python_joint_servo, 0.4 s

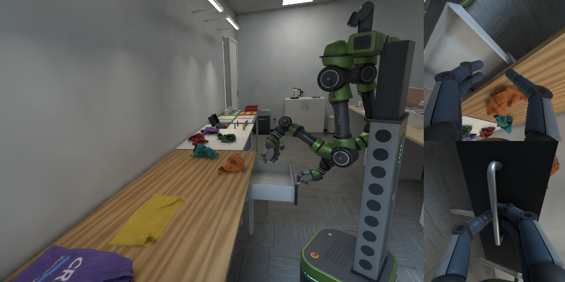R joints -49 -27 92 -13 -39 27, 339 -7 682, 79 48 -37, 32 19 93, 0, tips 0 -4 144, 12 5 145, -12 3 146. L joints -2 -17 135 -39 -92 -113, 395 283 901, 20 1 -98, 31 95 8, 38, tips 0 28 145, 12 -27 147, -12 -27 147. Torso joints 619. Base. Camera -323 1438 1411, 69 -67 -27, -70 -71 -6
right.servo_j([-0.860, -0.470, 1.605, -0.235, -0.678, 0.465])
right.gripper.move(0.000)
right.move_thumb(0.000, -0.004, 0.144)
right.move_index(0.012, 0.005, 0.145)
right.move_middle(-0.012, 0.003, 0.146)
left.servo_j([-0.036, -0.299, 2.348, -0.684, -1.600, -1.976])
left.gripper.move(0.038)
left.move_thumb(0.000, 0.028, 0.145)
left.move_index(0.012, -0.027, 0.147)
left.move_middle(-0.012, -0.027, 0.147)
torso.move(0.619)
base.move(0.000, 0.000, 0.000)

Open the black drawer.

right.servo_j([-0.891, -0.513, 1.631, -0.260, -0.670, 0.515])
right.move_thumb(0.000, 0.015, 0.133)
right.move_index(0.012, -0.009, 0.137)
right.move_middle(-0.012, -0.013, 0.137)
left.servo_j([-0.038, -0.301, 2.350, -0.685, -1.600, -1.975])
left.gripper.move(0.039)
left.move_index(0.012, -0.028, 0.146)
